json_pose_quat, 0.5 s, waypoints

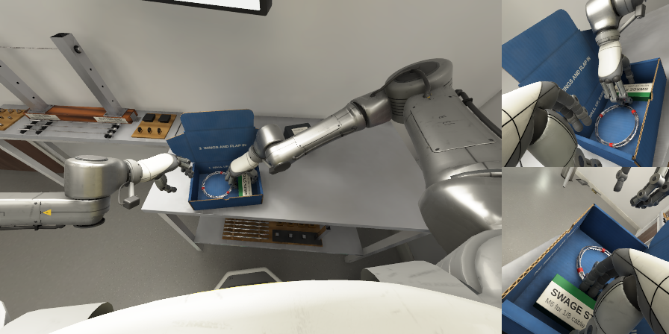R 493 -19 807, 0 -8 -100, 0 100 -8, 55, tips 13 14 134, 25 85 136, 6 85 135, -11 84 131. L 454 183 917, 10 -14 -99, -73 66 -17, 48, tips 13 -18 134, 25 -83 135, 7 -83 135, -11 -84 132. Base. Head -6 53. Camera 129 -7 1398, 60 -7 -80, -11 -99 0
{"right": {"position": [0.493, -0.019, 0.807], "rotation": [0.000, -0.001, -0.999, 0.042], "gripper": 0.055, "thumb": [0.013, 0.014, 0.134], "index": [0.025, 0.085, 0.136], "middle": [0.006, 0.085, 0.135], "ring": [-0.011, 0.084, 0.131]}, "left": {"position": [0.454, 0.183, 0.917], "rotation": [0.020, -0.402, 0.912, -0.084], "gripper": 0.048, "thumb": [0.013, -0.018, 0.134], "index": [0.025, -0.083, 0.135], "middle": [0.007, -0.083, 0.135], "ring": [-0.011, -0.084, 0.132]}, "base": [0.000, 0.000, 0.000], "head": [-0.109, 0.923]}

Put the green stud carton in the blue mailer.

{"right": {"position": [0.494, -0.021, 0.819], "gripper": 0.058, "thumb": [0.013, 0.012, 0.133]}, "left": {"rotation": [0.021, -0.402, 0.912, -0.084], "thumb": [0.014, -0.018, 0.134], "index": [0.025, -0.082, 0.135], "middle": [0.006, -0.083, 0.135], "ring": [-0.011, -0.083, 0.132]}}
